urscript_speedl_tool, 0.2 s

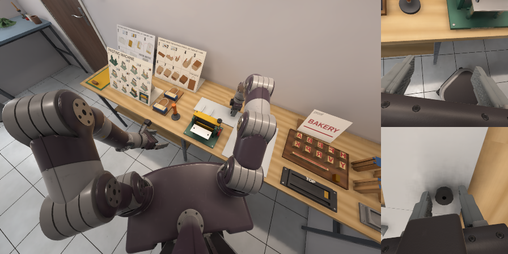R 308 738 558, 0 100 -1, 17 1 98, 46. L -166 627 296, 44 79 43, 71 -1 -70, 94. Base. Camera 758, 0 86 51, 100 0 0

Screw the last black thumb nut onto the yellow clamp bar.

speedl(in_tool([-0.001, 0.000, 0.015, 0.00, 0.00, 0.00]), a=5) # right
rq_move(129) # right
speedl(in_tool([0.000, 0.000, 0.000, 0.00, 0.00, 0.00]), a=5) # left
rq_move(0) # left
set_base([0.000, 0.000, 0.00])
